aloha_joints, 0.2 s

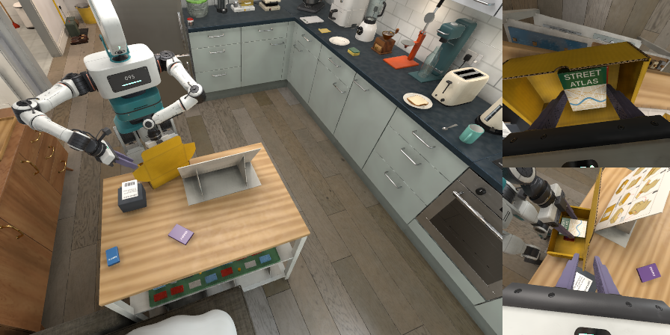R joints 105 43 -108 77 -50 74 -70, 534 -172 1012, -5 50 -86, 99 11 0, 34. L joints 80 10 -109 104 -130 81 -70, 440 2 812, 42 5 -91, -11 99 0, 89. Torso joints 376. Base. Camera 1485 -149 1913, -53 37 -76, 55 83 2
[1.388, 0.170, -1.896, 1.814, -2.272, 1.411, -1.214, 0.70, 1.828, 0.756, -1.877, 1.340, -0.865, 1.285, -1.227, 0.27, 0.376, 0.000, 0.000, 0.000]

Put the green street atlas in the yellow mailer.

[1.388, 0.169, -1.895, 1.814, -2.272, 1.412, -1.214, 0.81, 1.826, 0.754, -1.876, 1.334, -0.864, 1.288, -1.231, 0.50, 0.376, 0.000, 0.000, 0.000]
